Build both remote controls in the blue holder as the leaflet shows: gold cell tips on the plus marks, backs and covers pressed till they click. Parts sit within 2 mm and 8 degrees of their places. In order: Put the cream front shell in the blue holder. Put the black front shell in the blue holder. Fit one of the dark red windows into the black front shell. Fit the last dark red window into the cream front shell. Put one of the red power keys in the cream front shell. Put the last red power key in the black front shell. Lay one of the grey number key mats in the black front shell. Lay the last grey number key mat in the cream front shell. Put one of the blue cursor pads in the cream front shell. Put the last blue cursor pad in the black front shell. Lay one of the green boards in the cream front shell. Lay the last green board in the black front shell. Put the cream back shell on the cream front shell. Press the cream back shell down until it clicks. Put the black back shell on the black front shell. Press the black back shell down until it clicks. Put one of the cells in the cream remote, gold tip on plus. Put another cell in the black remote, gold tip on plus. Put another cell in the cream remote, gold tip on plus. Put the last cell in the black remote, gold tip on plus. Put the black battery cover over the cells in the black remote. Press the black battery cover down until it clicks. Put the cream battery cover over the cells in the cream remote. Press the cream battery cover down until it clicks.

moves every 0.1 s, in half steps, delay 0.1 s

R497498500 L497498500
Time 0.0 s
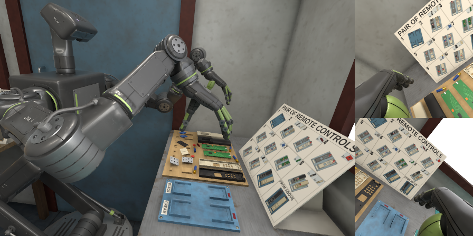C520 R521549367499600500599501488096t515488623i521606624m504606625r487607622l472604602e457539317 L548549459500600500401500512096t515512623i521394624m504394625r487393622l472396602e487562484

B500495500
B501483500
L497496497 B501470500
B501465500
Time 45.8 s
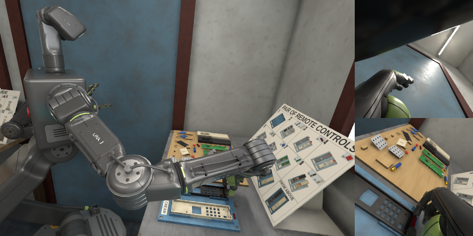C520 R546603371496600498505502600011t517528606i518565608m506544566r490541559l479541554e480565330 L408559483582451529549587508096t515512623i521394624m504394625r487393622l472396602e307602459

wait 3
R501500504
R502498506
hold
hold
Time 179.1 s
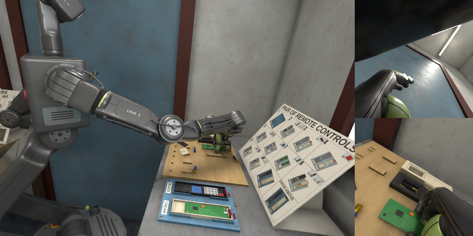C520 R552607449482598501509500600022t517520607i517571608m506543574r490540566l479539560e496561390 L408544483582451529549587508096t515512623i521394624m504394625r487393622l472396602e308587459

Rt500503499i500497499m500500497l501500497
Rt500503499m500500497r500500497l500501498
hold
Rm500500498l500501499
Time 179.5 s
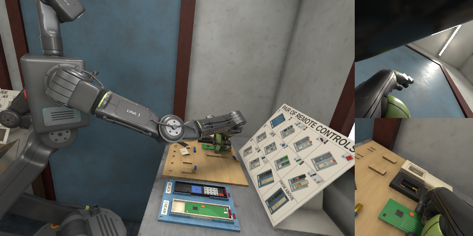C520 R552607449482598501509500600022t517521607i517572608m506543569r490540561l479540556e496561390 L408544483582451529549587508096t515512623i521394624m504394625r487393622l472396602e308587459

Rr499501499
R498496501
R498494501
R500488500
R499482498
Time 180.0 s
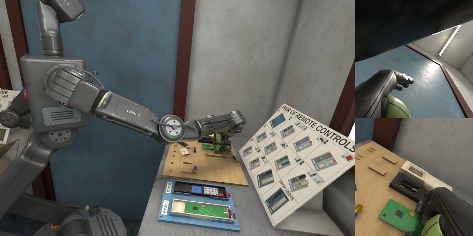C520 R552606449482598501509500600022t517521607i517572608m506543569r490541561l479540555e496561390 L408544483582451529549587508096t515512623i521394624m504394625r487393622l472396602e308587459

R497478500
R497476500
R500480500
R500488500
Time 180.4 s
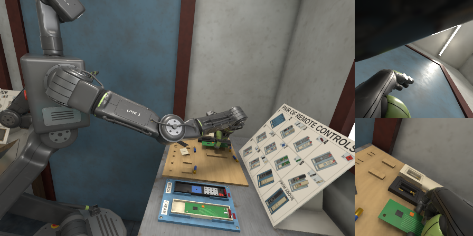C520 R552602449482598501509500600022t517521607i517572608m506543569r490541561l479540555e497560389 L408544483582451529549587508096t515512623i521394624m504394625r487393622l472396602e308587459

R498496501
hold
hold
R493480483
R484462458
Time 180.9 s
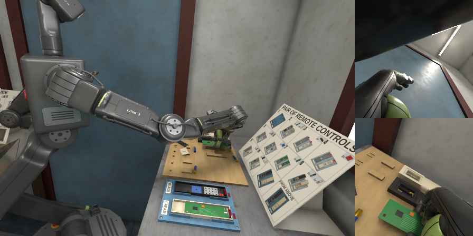C520 R551600448482598501509500600022t517521607i517572608m506543569r490541561l479540555e497560388 L408544483582451529549587508096t515512623i521394624m504394625r487393622l472396602e308587459

R476460425
R468468400500500503500
R465478387
R463486386
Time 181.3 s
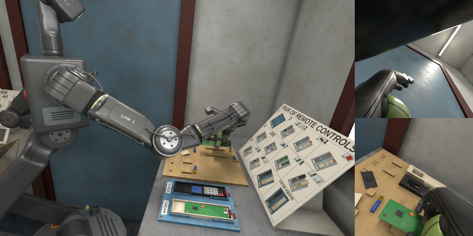C520 R546593428482598501509500600022t517521607i517572608m506543569r490541561l479540555e493565368 L408544483582451529549587508096t515512623i521394624m504394625r487393622l472396602e308587459

R463492386500500503500e466502394
R463496386
R463502386498500504500
R463506386
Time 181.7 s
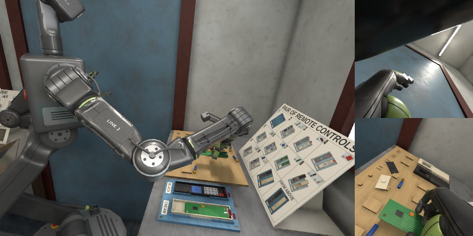C520 R538593403481598501509501600022t517521607i517572608m506543569r490541561l479540555e485565346 L408544483582451529549587508096t515512623i521394624m504394625r487393622l472396602e308587459

R465512387
R466518392500498503500
R470526406
R478534424
